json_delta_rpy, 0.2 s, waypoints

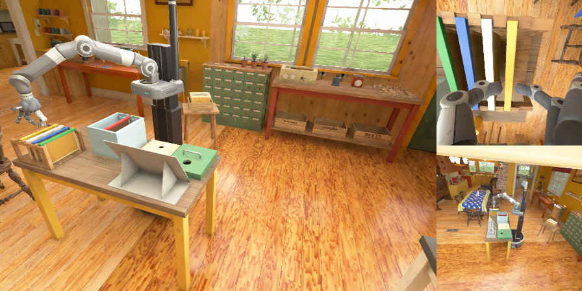R 703 -311 201, 0 0 -100, 23 -97 0, 24, tips 0 -25 158, 30 125 157, 0 22 160, -30 125 156. Base. Camera 1236 1311 844, -75 -44 -49, -53 85 4

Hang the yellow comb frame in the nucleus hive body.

{"arm": {"position": {"x": -0.8, "y": -1.2, "z": -20.2}, "rotation": {"roll": -0.5, "pitch": 0.0, "yaw": 0.0}, "grip": 0.15, "thumb": {"thumb_x": 0.0, "thumb_y": -0.3, "thumb_z": -0.5}, "index": {"index_x": 0.0, "index_y": -0.5, "index_z": 0.3}, "middle": {"middle_x": 0.0, "middle_y": 0.2, "middle_z": 0.0}, "ring": {"ring_x": 0.0, "ring_y": 0.1, "ring_z": -0.1}}}
